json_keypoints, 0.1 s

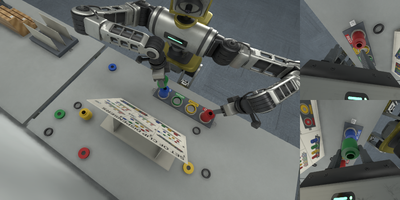R 260 33 173, -12 22 -97, -89 -46 0, 51. L 219 352 132, -15 -19 -97, 77 -63 0, 64. Base. Camera 611 156 744, -36 -19 -91, -53 85 4
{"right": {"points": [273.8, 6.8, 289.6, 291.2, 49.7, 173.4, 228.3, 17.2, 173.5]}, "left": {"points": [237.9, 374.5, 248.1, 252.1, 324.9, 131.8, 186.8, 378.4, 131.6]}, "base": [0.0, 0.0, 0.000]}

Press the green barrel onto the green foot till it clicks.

{"right": {"points": [270.9, 58.5, 272.6, 281.1, 100.8, 156.7, 229.6, 68.2, 156.3]}, "left": {"points": [237.8, 374.6, 248.1, 252.2, 324.8, 131.8, 186.8, 378.3, 131.6]}}
